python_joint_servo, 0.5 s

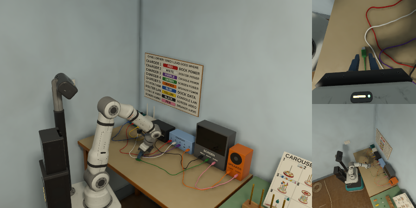R joints -8 7 125 27 62 -131, 393 136 43, -23 37 -90, 84 55 1, 28. Torso joints 282. Base. Camera -265 -1194 970, 46 81 -36, 87 -49 3
arm.servo_j([-0.138, 0.129, 2.175, 0.467, 1.085, -2.289])
arm.gripper.move(0.028)
torso.move(0.282)
base.move(0.000, 0.000, 0.000)

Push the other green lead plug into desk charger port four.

arm.servo_j([-0.145, 0.148, 2.202, 0.485, 1.038, -2.302])
